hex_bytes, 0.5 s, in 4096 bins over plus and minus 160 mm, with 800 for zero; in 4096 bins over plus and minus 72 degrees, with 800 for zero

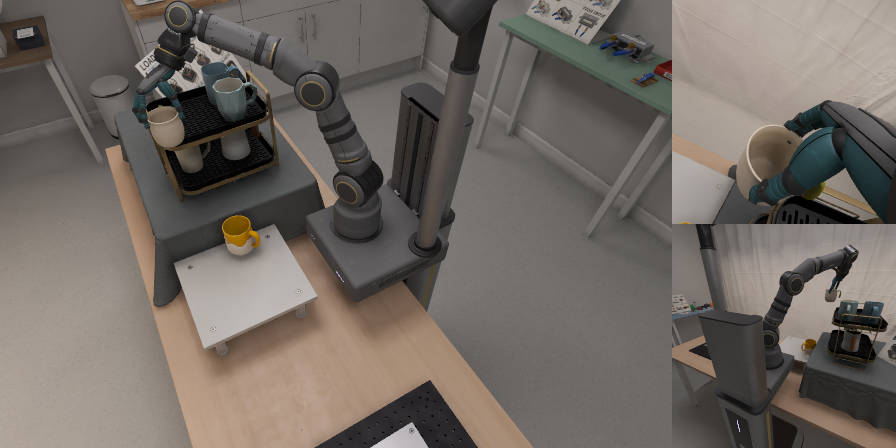R -397 552 824, 13 94 -32, -93 0 -38, 62, tips 12 -1 105, 18 75 108, 3 74 105. Base. Camera 1095, -1 74 67, 100 1 0

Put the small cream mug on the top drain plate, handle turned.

5BD7296456F07F2AF2687800800800800800800800800800800800800
